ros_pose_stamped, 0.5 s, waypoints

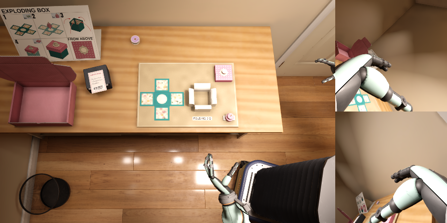R 200 -514 1031, 92 39 9, 39 -92 6, 81, tips 13 -10 103, 18 89 104, 3 90 105. L 549 18 1169, 0 -99 15, -99 -1 -11, 81, tips 13 10 103, 18 -89 104, 3 -89 105. Base. Camera 719 157 2114, 7 -26 -96, -96 -29 1
right_pose: {position: {x: 0.1998, y: -0.5135, z: 1.0311}, orientation: {x: -0.657, y: -0.155, z: -0.727, w: 0.125}}
right_gripper: {position: 0.0806}
right_thumb: {thumb_x: 0.0126, thumb_y: -0.0103, thumb_z: 0.1033}
right_index: {index_x: 0.0178, index_y: 0.0890, index_z: 0.1043}
right_middle: {middle_x: 0.0034, middle_y: 0.0896, middle_z: 0.1053}
left_pose: {position: {x: 0.5494, y: 0.0178, z: 1.1692}, orientation: {x: 0.432, y: -0.486, z: 0.566, w: 0.506}}
left_gripper: {position: 0.0806}
left_thumb: {thumb_x: 0.0127, thumb_y: 0.0103, thumb_z: 0.1033}
left_index: {index_x: 0.0178, index_y: -0.0890, index_z: 0.1043}
left_middle: {middle_x: 0.0034, middle_y: -0.0895, middle_z: 0.1053}
base: {forward: 0.0000, left: 0.0000, turn_left: 0.000}

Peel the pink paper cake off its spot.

right_pose: {position: {x: 0.2002, y: -0.5137, z: 1.0308}, orientation: {x: -0.657, y: -0.155, z: -0.727, w: 0.125}}
left_pose: {position: {x: 0.5499, y: 0.0174, z: 1.1689}, orientation: {x: 0.432, y: -0.486, z: 0.566, w: 0.507}}
base: {forward: 0.0896, left: 0.0639, turn_left: -0.116}
